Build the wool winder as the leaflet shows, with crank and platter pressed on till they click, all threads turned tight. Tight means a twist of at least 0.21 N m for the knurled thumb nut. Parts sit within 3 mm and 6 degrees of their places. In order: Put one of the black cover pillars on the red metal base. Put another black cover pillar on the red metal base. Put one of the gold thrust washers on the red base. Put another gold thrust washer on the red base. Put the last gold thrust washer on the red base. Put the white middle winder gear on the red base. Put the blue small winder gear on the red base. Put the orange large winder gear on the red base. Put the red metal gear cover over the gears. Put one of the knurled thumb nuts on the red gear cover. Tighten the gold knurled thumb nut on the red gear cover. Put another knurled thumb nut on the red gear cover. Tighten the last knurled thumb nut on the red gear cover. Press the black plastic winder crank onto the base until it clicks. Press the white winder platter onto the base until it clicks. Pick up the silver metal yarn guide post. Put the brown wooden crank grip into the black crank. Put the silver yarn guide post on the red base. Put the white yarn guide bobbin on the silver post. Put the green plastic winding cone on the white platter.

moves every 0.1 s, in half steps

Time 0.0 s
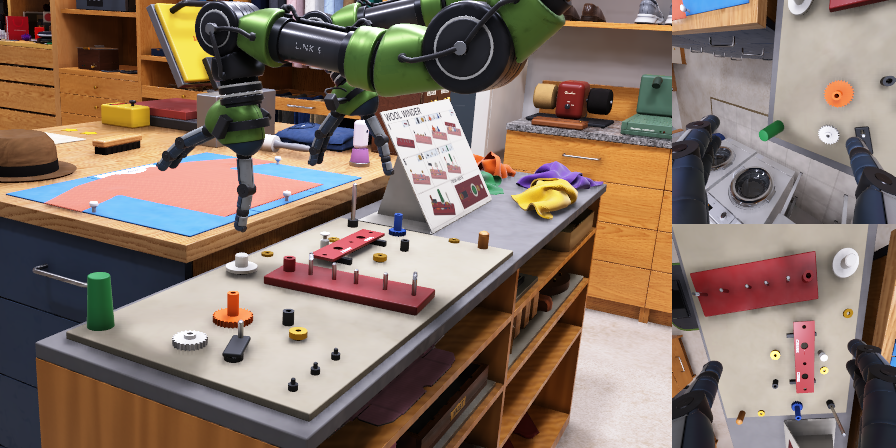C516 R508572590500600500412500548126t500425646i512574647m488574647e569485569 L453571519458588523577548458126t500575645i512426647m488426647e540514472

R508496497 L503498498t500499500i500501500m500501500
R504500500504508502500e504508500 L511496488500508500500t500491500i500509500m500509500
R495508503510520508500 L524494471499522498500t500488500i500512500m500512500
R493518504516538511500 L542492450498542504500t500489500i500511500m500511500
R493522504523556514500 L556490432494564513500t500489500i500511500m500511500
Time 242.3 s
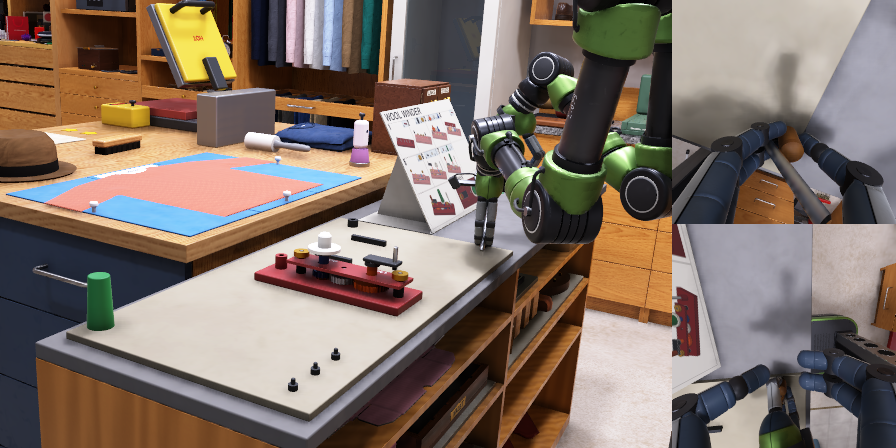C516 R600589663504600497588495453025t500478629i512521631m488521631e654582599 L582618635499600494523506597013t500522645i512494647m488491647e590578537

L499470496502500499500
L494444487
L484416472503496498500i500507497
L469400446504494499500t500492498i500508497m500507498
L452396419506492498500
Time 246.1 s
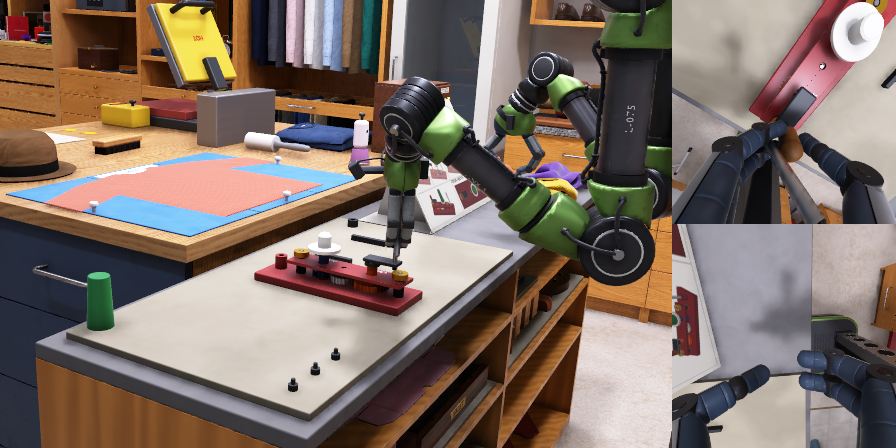C516 R600589663505600497588495453025t500478629i512521631m488521631e654582599 L527594547500600509498491600012t500522645i512494647m488491646e601582509

L502516499
L502518499
L502522499
L502522499t500494499i500506497m500505498
L502520499t500498499i500502499m500502499
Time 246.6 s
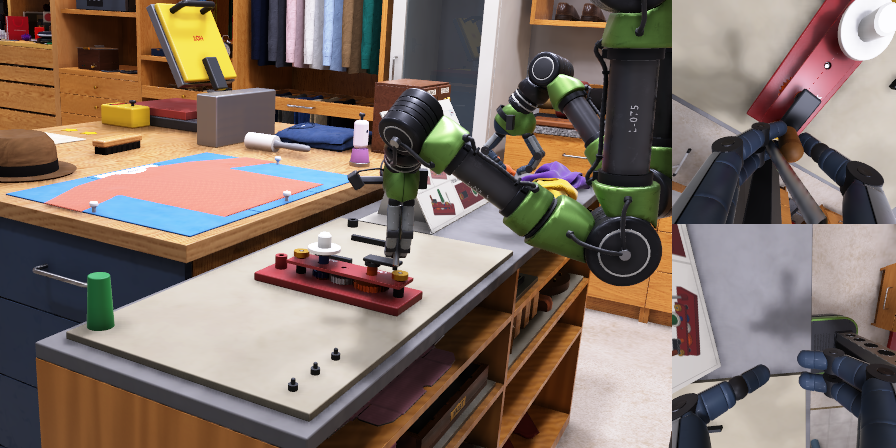C516 R600589663505600497588495453025t500478629i512521631m488521631e654582599 L527598547500600509498491600013t500523646i512494647m488491646e603582508

L502516499t500501500i500499500m500499500
Lt500502500i500498500m500498500
Lt500503500i500497500m500497500
Lt500504500i500496500m500496500
Li500486500m500489500
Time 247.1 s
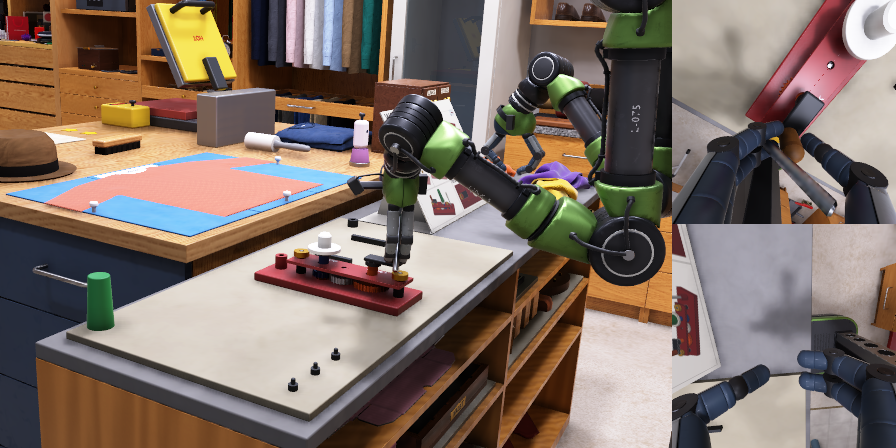C516 R600589663505600497588495453025t500478629i512521631m488521631e654582599 L527600547500600509498491600021t500527646i512490647m488487647e604581508

Lt500501500i500484499m500489499
Lt500497500i500485498m500490499
Lt500495500i500490498m500494499
Lt500495500i500494499
Lt500499500i500495500m500496500
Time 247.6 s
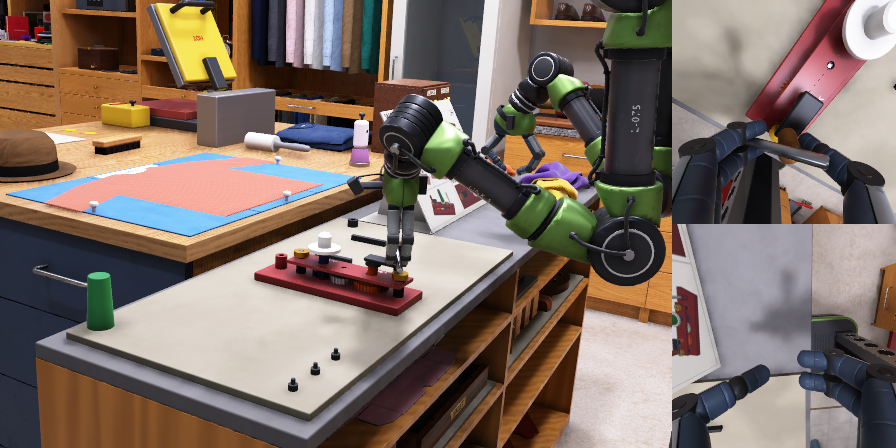C516 R600589663505600497588495453025t500478629i512521631m488521631e654582599 L527600547500600509498491600032t500523646i512473645m488474646e604581508

Lt500498499i500500501m500501500
Lt500495498i500505500m500506499
Lt500493498i500508500m500508499
Lt500494498i500507499m500507499
Lt500494498i500506499m500505499
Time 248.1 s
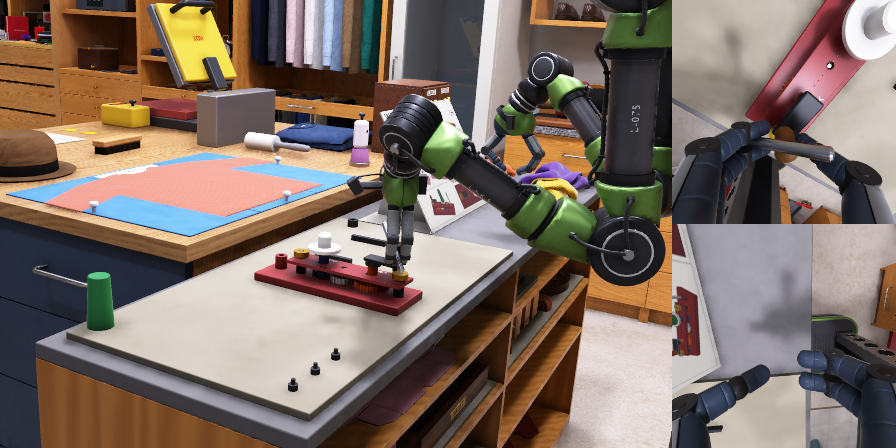C516 R600589663505600497588495453025t500478629i512521631m488521631e654582599 L527600547500600509498491600022t500519644i512478646m488481645e604581508

Lt500494498i500505499m500504499
Lt500495499m500503500
Lt500495499
Lt500505502i500500501m500496502
Lt500506503i500499502m500494503
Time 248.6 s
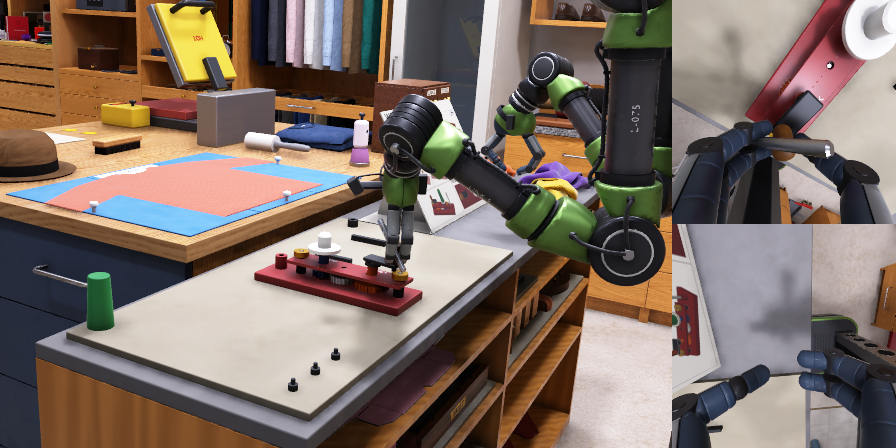C516 R600589663505600497588495453025t500478629i512521631m488521631e654582599 L527600547500600509498491600020t500519644i512479646m488483645e604581508

Lt500507502m500493502
Lt500503501i500501501m500495502
L502500499t500500499m500496501
hold
Li500503499
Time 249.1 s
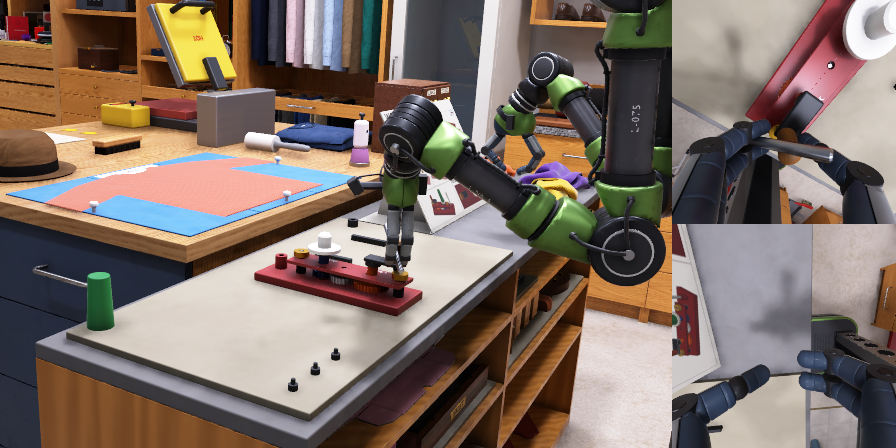C516 R600589663505600497588495453025t500478629i512521631m488521631e654582599 L527600547500600509498491600028t500523645i512478648m488478647e604581508

Lt500499500
Li500504498m500499500
hold
Lt500498500
Lm500501500
